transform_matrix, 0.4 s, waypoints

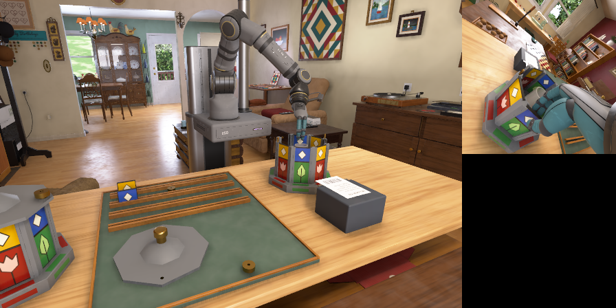R 461 127 138, 4 -2 -100, 80 -60 5, 19, tips 13 24 105, 18 55 106, 4 55 105. Base. Camera 1210 -458 381, -87 37 -32, 40 92 -2
matrix: 0.601 0.798 0.045 0.461 0.799 -0.600 -0.022 0.127 0.009 0.049 -0.999 0.138; gripper: 0.019; thumb: 0.013 0.024 0.105; index: 0.018 0.055 0.106; middle: 0.004 0.055 0.105
base: 0.000 0.000 0.000

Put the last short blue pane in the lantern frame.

matrix: 0.601 0.798 0.045 0.461 0.800 -0.600 -0.022 0.128 0.009 0.050 -0.999 0.187; thumb: 0.013 0.023 0.104; index: 0.017 0.055 0.106
